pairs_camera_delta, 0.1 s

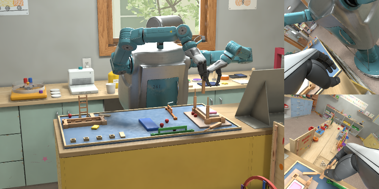R 273 -76 1766, 25 92 30, 19 26 -95, 1, tips 15 34 125, 16 56 126, 7 45 63. L 393 -58 2194, 1 97 24, 99 -5 16, 22, tips 15 -28 124, 23 -65 125, 6 -65 125. Base. Camera 591, -1 -97 -24

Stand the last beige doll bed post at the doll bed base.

R: position x=+52 y=+9 z=+20 rotation rx=+0.0 ry=+0.8 rz=+0.1 grip=-1 thumb thumb_x=+1 thumb_y=+12 thumb_z=-4 index index_x=+2 index_y=-11 index_z=-4 middle middle_x=+0 middle_y=+0 middle_z=+0 | L: position x=+0 y=+0 z=+0 rotation rx=-0.1 ry=+0.0 rz=+0.1 grip=+1 thumb thumb_x=+0 thumb_y=+0 thumb_z=+0 index index_x=+0 index_y=+1 index_z=+1 middle middle_x=+0 middle_y=+0 middle_z=+0 | base forward=+0 left=+0 turn_left=+0.0
